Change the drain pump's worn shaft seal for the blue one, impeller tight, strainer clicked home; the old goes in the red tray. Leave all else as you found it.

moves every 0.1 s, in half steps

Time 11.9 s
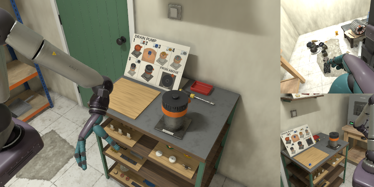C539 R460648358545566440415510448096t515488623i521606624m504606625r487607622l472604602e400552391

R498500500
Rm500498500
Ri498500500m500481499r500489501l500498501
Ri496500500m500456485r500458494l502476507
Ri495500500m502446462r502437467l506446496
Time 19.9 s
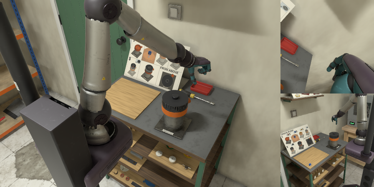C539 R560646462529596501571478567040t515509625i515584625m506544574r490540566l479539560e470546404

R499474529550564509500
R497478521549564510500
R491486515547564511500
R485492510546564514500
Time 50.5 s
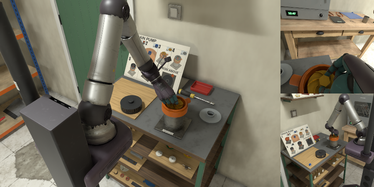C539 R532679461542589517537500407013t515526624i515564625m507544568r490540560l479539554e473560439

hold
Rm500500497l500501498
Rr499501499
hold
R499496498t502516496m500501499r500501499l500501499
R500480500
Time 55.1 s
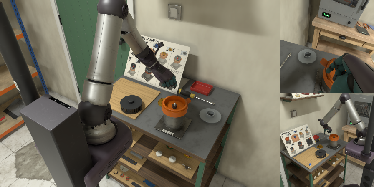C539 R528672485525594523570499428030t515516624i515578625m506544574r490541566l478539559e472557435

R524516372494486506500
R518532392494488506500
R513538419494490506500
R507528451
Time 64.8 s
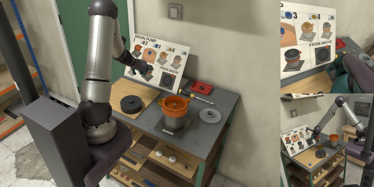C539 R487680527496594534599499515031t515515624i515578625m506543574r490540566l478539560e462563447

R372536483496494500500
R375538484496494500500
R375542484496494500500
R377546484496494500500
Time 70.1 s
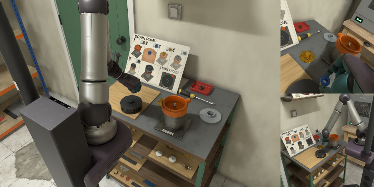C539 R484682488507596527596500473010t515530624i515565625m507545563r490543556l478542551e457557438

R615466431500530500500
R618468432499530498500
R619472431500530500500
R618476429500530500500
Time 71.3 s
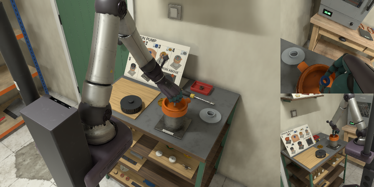C539 R533677461517596521577500436010t515530624i515565625m507545563r490543556l478542551e472554428

hold
R499500498500502500500
hold
hold
hold
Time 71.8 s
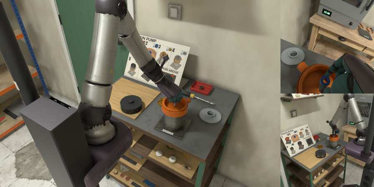C539 R533677461517596521577500436010t515530624i515565625m507545563r490543556l478542551e472554429

R499514498
R500528500
R500538500
R500536500e504522537
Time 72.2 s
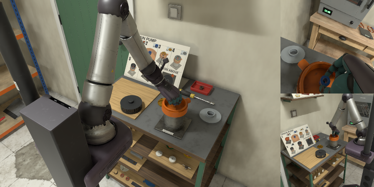C539 R533682461517596521577500436010t515530624i515565625m507545563r490543556l478542551e473556432

R499536498e502522534
R498532497e503520531
R500522496
hold
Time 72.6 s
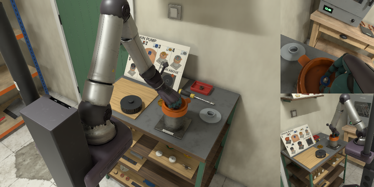C539 R533687461517596521577500436010t516530624i515565625m507545563r490543556l478542551e474559437

hold
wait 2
R499500498
R499502498
Rt499511497i502487496r500501500
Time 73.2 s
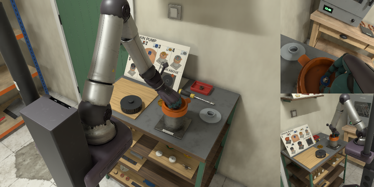C539 R532687461517596521577500436010t516530624i515565625m507545563r490543556l478542551e474559438

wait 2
Rt500506499i501494499
R499500498t501500500i500501500r500499500
Rt500498500i500502500
Rt500496500i500504500
R499500498t500489500i500510500m500499503r500499502l500499501
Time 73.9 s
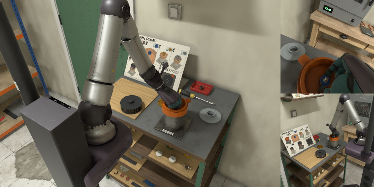C539 R532687461517596521577500436013t516528624i515567625m507545563r490542556l478542551e474559438

Rt499485500i500513500m500499506l501498505
Rt499485500i500513500m500500506r500499506l500499504
Rt499489500i500509500m500500506r500499504l501498504
Ri500501500m499500505l501499504
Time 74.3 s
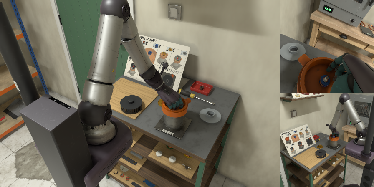C539 R532687461517596521577500436036t515512624i515582625m507544570r490541561l478540555e474559438

Rt500499500i500496500m499500505r500499505l501499504
Rt500507500m500500502r500500504
Rt501513499i501492499m500500498r500500501l500501499
Rt501517498i501489499r500500497l501500497
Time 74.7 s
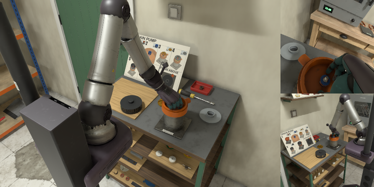C539 R532687461517596521577500436024t516520624i516575625m506544572r490540564l479539558e474559437

Ri501490499m500500497l501500497
Rt499493501i499505501m500500503r500500502l500500502
R501498497t499488502m500500502r500500502l500500502
R501484497m500500502r500500502
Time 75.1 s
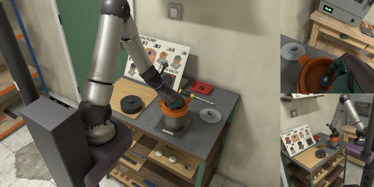C539 R532687461517596521577500436027t515518624i515577625m506543573r490540565l479539558e474559438

R501464497t500495500m500500501r500500501l500500501
R499442506502502499500t500498500
R494426518502504496500l500500501
R490430549506508494500
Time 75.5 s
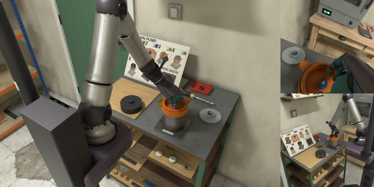C539 R532677463519596521576500435030t515515624i515578626m506543574r490540566l479539559e471555431

R483446583506512491500t500501500
R480476611506516491500
R475504626506516491500
R477530625509516492500
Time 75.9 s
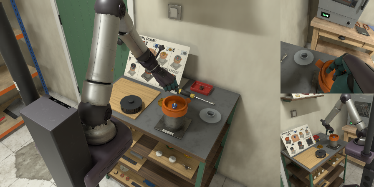C539 R529673482526594523570499428030t515516624i515578626m506543574r490540566l479539559e470557436

R477554618509516492500
R478574605509516492500
R482594592508516490500e496596606
R484610573508516490500e492604601
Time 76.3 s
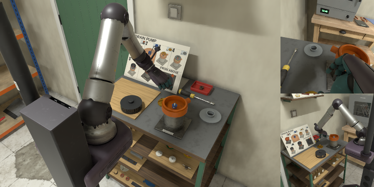C539 R526687500533591524562499422030t515516624i515578626m506543574r490540566l479539559e471571453

R487622555510516489500e492612592
R492618536509516492500e494606577
R497604518507512493500
R497574507506508494500
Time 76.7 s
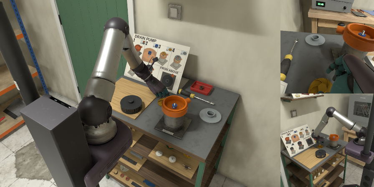C539 R524706507539588525555499416030t515516624i515578626m506543574r490540566l479539559e469589467

R499540498
R499514498
hold
hold
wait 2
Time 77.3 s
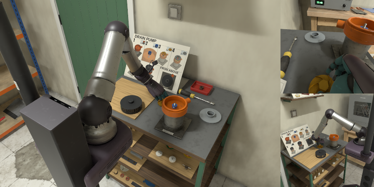C539 R524710507541588526554500416030t515516624i515578626m506543574r490540566l479539559e469593470

hold
R502496496
hold
hold
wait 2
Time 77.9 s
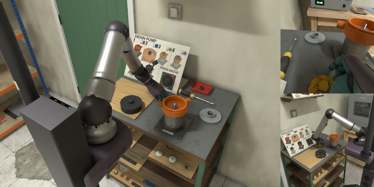C539 R524709507541588526554500416030t515516624i515578626m506543574r490540566l479539559e469593470

R501516497t500505500i500495500
R501534497
R501544497t500505500i500495500
R501538497t500504500i500494500
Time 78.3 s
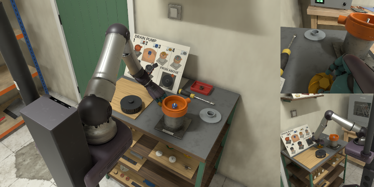C539 R525715507541588525554499416022t515521624i515573626m506543574r490540566l479539559e469596471

R501524497t500504500
R501512497t500504500i500494500
Rt500504500i500494500
R499498498t500505500i500494500
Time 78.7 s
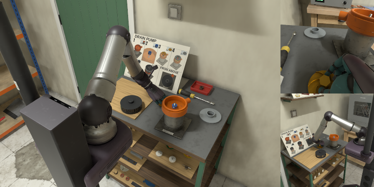C539 R524717507541588526554500416015t515525625i515566626m506543574r490540566l479539559e470599472

Rt499500500
Rt500506498i501493498m500500499
Rt501513497i502487496m500500497r500500497l500500498
Rt502518495i503482494l501500497
R501498497m500500497r500500497
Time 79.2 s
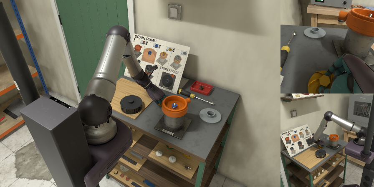C539 R524717507541588526554500416013t515526624i516565626m506544571r491540563l479539557e470599472

R501494497t501518495i502482494m500500497r500500497l501501497
R502470499m500500497
R502438499i503482494m500500497r500500497l500500498
R503400498501498502500t502518495m500500497r500500497l500500498
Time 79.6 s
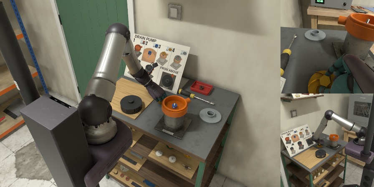C539 R525711508541588526554500416013t515526624i515565626m506544568r491540560l479540554e470596471

R505378492501496502500e492410453
R507366484500496500500m500500497r499501498l500501498
R507364474500496500500
R508368460500496500500
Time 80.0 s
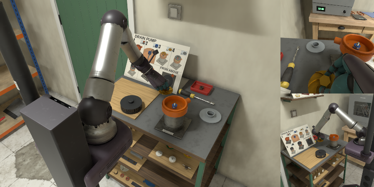C539 R525692506540588527556500417013t515526624i516565626m506544565r490541557l479540552e468579461

R511376442500496500500t503518495m500501498r500501499l500501499
R512394417500496500500
R512414398500496500500
R515442380500496500500r500502499
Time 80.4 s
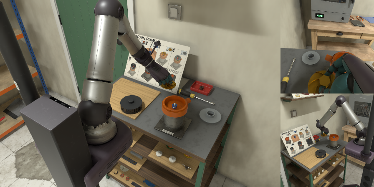C539 R527672491539588528559500419013t515526624i516565626m506545563r490542557l478541551e467563446

R516466370499496498500
R517492365500496500500
R517510369500496500500e490470450
R517524388500496500500e495484473
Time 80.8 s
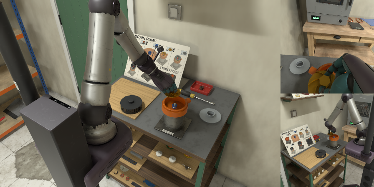C539 R530670472538588529561500420013t515526624i516565626m506545563r490543556l478541551e466555433

R516528412e499496491
R511522446
hold
R500502488
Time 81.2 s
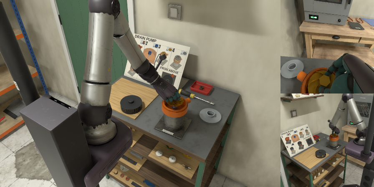C539 R532674461538588530561500421013t515526624i516565626m506545563r490543556l478541551e466554432

hold
hold
hold
R501510497
R502522496
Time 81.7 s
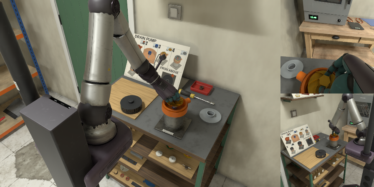C539 R532675461538588530561500421013t515526624i516565626m506545563r490543556l478541551e466554433

R502528496
R502526496
R501516497500510500500
R499508498500522500500
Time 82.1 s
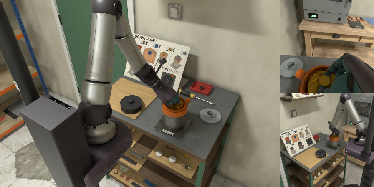C539 R533679461538588529561500420013t515526624i516564626m506545563r490543556l478541551e467557437

R497500499500536500500
R497500499500544500500
R498500501500548500500
R498500501500550500500
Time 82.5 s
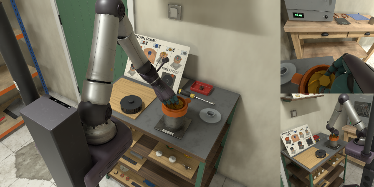C539 R532680461544587519540500409013t515526624i516564626m506545563r490543556l478541551e469560440

R498500501501550502500
R498500501501550502500
R498500501500550500500
R498500501500548500500
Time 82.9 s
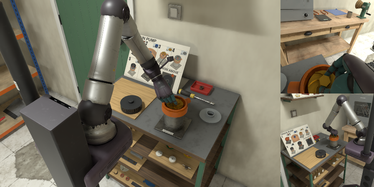C539 R532680461548588506512500401013t515526624i516564626m506545563r490543556l478541551e473564444

R498500501500544500500t504518495
R500500500500538500500
R500500500500526500500
hold
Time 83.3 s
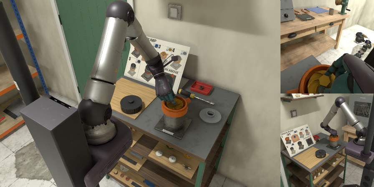C539 R532680461548587494489500401013t516526624i516564625m506545563r490543556l478541551e476567447

hold
hold
Rt502514497i501487496
Rt501505499i501496499
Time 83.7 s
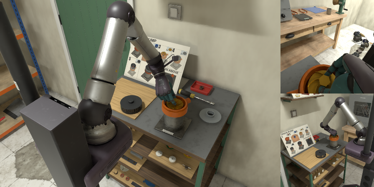C539 R532680461548588494487500401013t516526624i516564625m506545563r490543556l478541551e477568448

R502498496t500499500i500501500
Rt500497500i500503500
Rt500495500i500505500
Rt500487500i500515500m500499505r500498504l500499502
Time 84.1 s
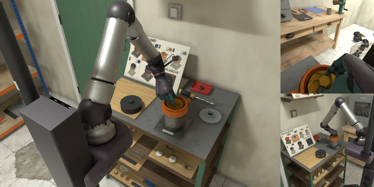C539 R532680461548588494487500401019t516522624i516568626m506545563r490543556l478541551e477568448

Rt500490500i500512500m500498507r500499503l500498505
Rt500495500m500498507r500498507l500499504
Rm500500506r500500504
Rt499501500m500501504r500500504l501500502
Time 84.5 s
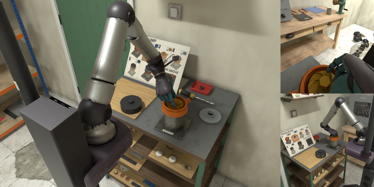C539 R532680461548588494487500401032t516514625i516580626m506543571r490541562l478540556e477568448

Rm500501503r500500502
R499498498r500500502l500500502
R499496498501500502500l500500502
R501488497500498504500r500499501
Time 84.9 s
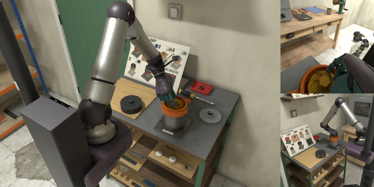C539 R532679461548588494487500401032t515514625i516580626m506543574r490541565l478540558e477567447

R502482496499496510500r500499501
R504480495501490521500l500499501e505486478
R505484497501486532500
R507488496501482539500
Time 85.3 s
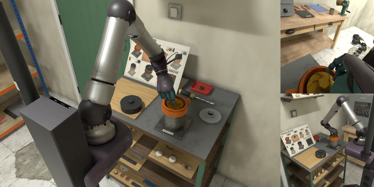C539 R532677461536593496493499400032t515514625i516580626m506543574r490540566l478539560e478565444

R507490496501482544500
R507492496501480544500
R508492497501480544500
R506494499503482538500e541502475
